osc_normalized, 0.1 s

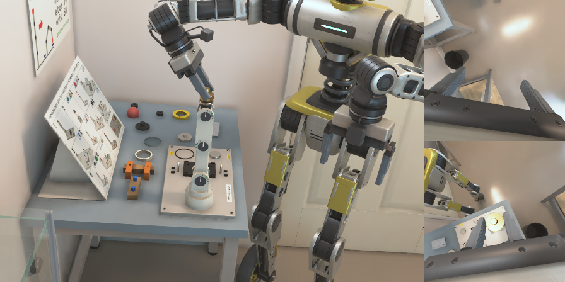R 448 -182 363, -22 52 -83, 92 38 0, 35. L 528 235 353, 0 0 -100, 0 100 0, 110. Base. Camera 1469 452 936, -74 -44 -51, -55 83 8

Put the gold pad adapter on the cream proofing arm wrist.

[0.000, -0.003, 0.000, -0.005, -0.011, 0.001, 0.11, 0.000, 0.000, 0.000, 0.000, 0.000, 0.000, -1.00, 0.000, 0.000, 0.000]
